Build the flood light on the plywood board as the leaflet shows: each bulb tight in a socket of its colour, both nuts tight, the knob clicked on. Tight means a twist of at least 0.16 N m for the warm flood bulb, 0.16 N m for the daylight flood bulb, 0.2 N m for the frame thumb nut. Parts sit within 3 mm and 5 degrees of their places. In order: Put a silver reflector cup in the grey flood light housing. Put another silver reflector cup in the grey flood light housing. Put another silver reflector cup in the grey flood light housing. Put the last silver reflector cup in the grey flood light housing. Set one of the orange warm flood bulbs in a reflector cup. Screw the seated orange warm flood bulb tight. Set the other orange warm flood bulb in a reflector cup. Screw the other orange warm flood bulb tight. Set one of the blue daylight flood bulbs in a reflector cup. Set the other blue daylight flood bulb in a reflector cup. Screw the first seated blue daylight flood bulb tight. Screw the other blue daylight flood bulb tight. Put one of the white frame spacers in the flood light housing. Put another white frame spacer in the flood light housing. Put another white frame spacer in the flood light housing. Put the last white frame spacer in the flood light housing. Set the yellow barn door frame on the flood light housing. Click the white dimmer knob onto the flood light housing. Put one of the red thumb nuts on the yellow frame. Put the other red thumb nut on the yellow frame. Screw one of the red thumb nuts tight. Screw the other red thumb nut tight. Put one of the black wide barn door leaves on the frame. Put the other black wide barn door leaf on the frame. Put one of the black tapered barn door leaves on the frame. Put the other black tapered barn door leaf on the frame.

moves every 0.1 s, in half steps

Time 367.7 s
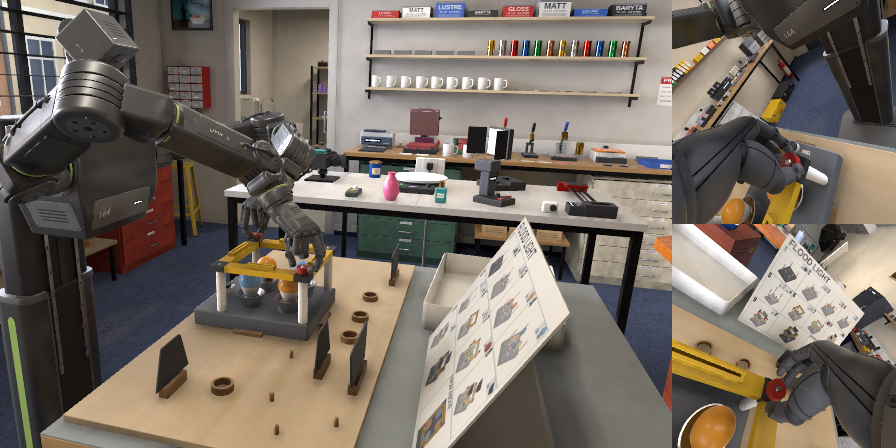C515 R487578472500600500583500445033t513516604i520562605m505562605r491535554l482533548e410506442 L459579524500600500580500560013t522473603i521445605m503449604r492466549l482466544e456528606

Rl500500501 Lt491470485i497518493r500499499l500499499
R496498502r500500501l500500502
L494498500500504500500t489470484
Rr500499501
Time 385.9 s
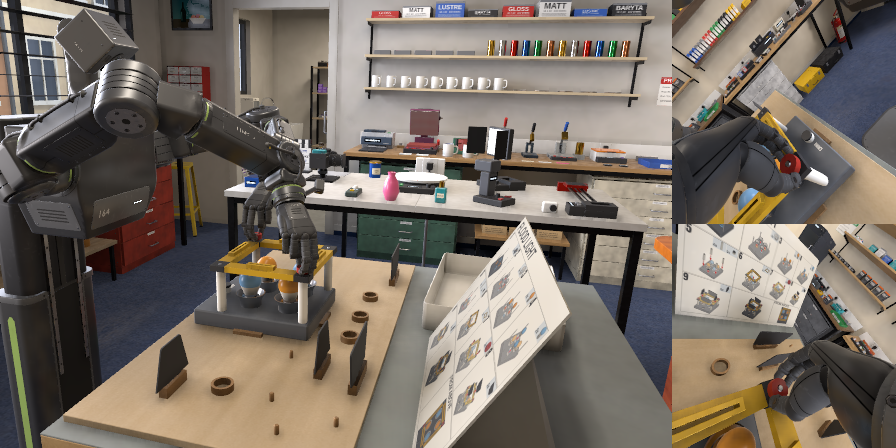C515 R487579472500600500538500408017t511524604i520554605m504553605r491536547l482535543e418505456 L458579524500600500539500592022t513478604i520444606m505444606r492466555l482467550e452525616

L499500501500504500500t501494498i500504499m500504498
L500500503500506500500t502479493i499510497m500510495r500500498l500499499
L502500507500508500500t504467485i498517494m499517492l501500498
L502498507500512500500t503473489i498514495m499515493r500500497
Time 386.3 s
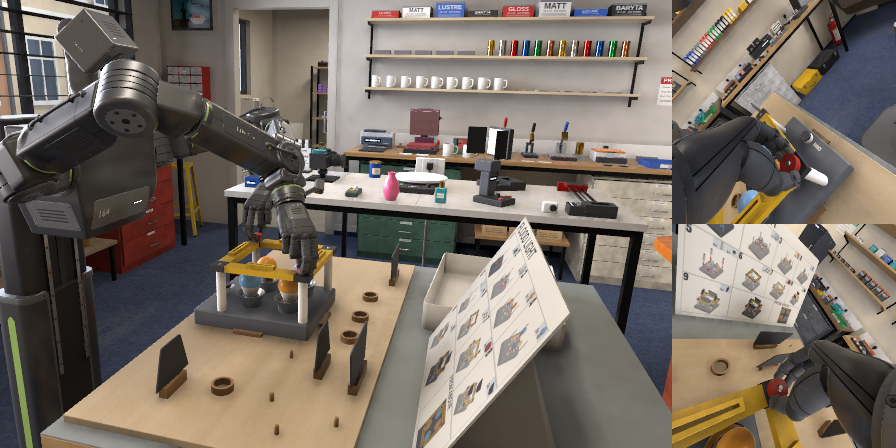C515 R487579472500600500538500408017t512524604i521554605m504553605r491536547l482535543e418505456 L458579524500600500542500591017t513475604i521445606m505445605r492466554l482467549e452526616

L502498507500526500500t502477491i497513495m500514494l501500498
L502498504500544500500t502475489i496516494m500515493r500500498l500500498
Rt511528488 L502498504500556500500t502472487i496518493m500517492r500500498l500500498e517516461
Re502498507 L500498503500560500500t501470484i497521491m500519490r500500498l500500498
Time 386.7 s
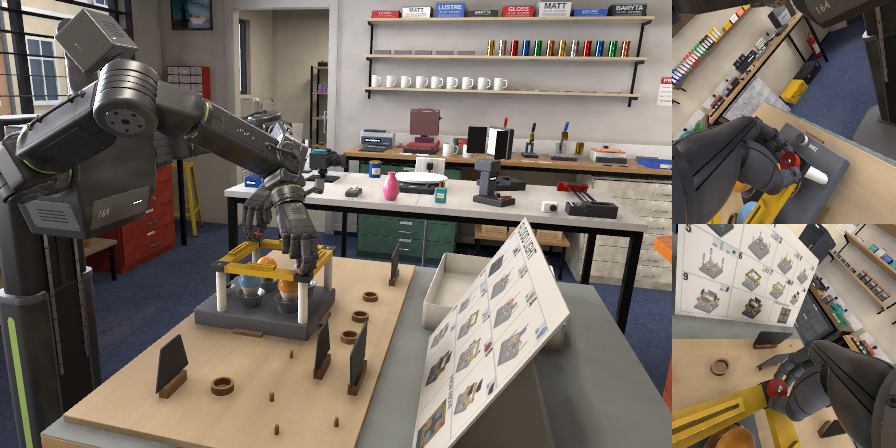C515 R487579472500600500538500408017t512524604i521553605m504552605r491536547l482535543e418505456 L459579525500600500556501583016t516473604i520444606m504446605r492466552l482467547e454528613

L500498503500560500500t499471485i497522491m501518491r500500498
L500498503501554499500t498470484i497525490m501520490r500500498l500499498
L500498503501542499500t495469484i497523491r500499498
L502498504501528499500
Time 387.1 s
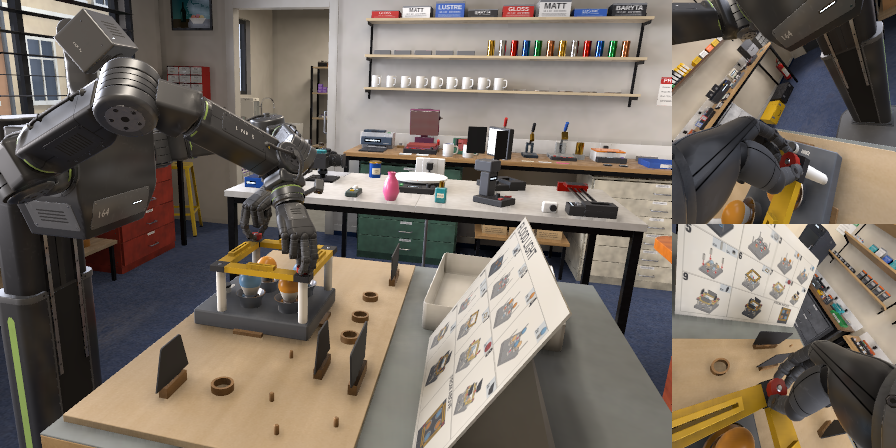C515 R487579471500600500538500408017t513524604i521553605m504552604r491536547l482535543e418505457 L459579524500600500581500559014t520472603i520444605m502447605r492466549l482466544e456530606

hold
L502498504t492470485m502518491r500499499l500499499
hold
L502498504500502500500
Lt490470484r500499499
hold
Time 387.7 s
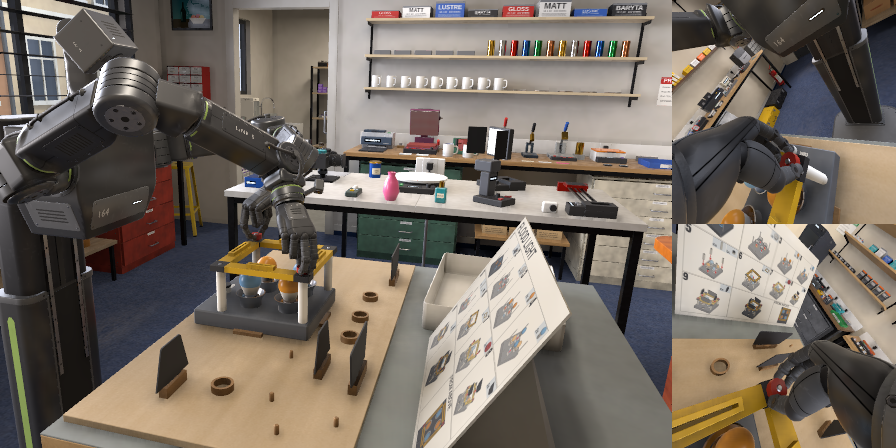C515 R487579471500600500538500408017t513524604i521553605m504552604r491536547l482535543e418505457 L459579524500600500584500554014t520472603i520444606m503448605r492465548l482465543e457531604

L503498506
Rt510528488i497483493 L504498507500504500500t488470484e500488494
L509498508500510500500e500484492
L509498508500516500500e501482484
L510498507501520499500i497524490m501520489e502486480
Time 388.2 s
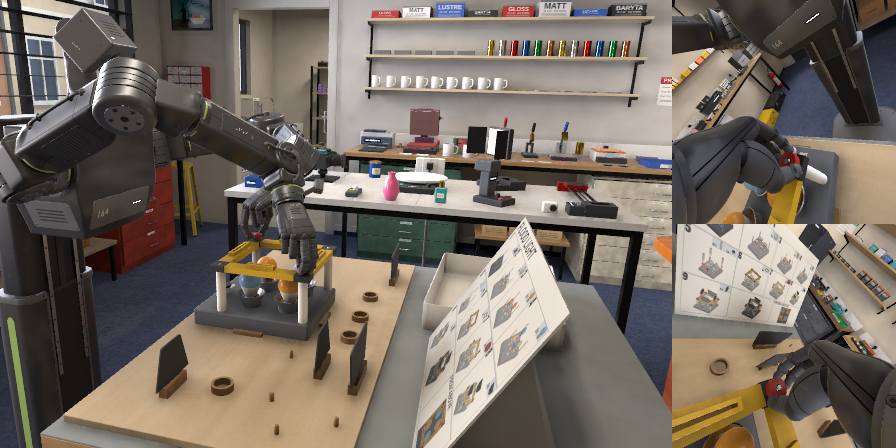C515 R487579471500600500538500408016t514523604i522553605m504551604r491536547l482535543e418505457 L459579525499600499586501551014t519471603i520443606m502447606r492464547l482465543e457529603

L509500505501518499500e502488480
Rt509528488m500490495 L509500505501514499500e502488480
Li490514494m498522490
hold
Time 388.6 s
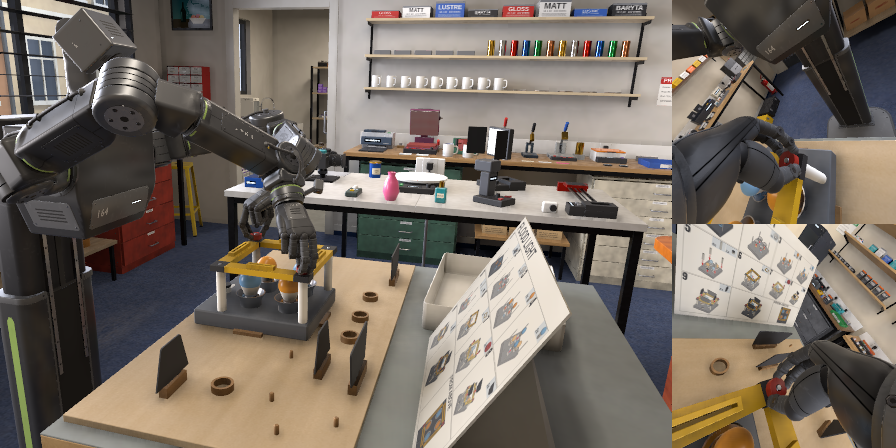C515 R487579471500600500538500408016t514523604i522553605m505551604r491536547l482535543e418505457 L459579525499600500590501544012t518471603i526449604m508442606r492464547l482465543e457527601

L507498504t490472485i491515494m496522491
Lt501471483i494518493m495526488
hold
Rt507520493i496485495m500491496 L510498493t503478489i497512495m498521492
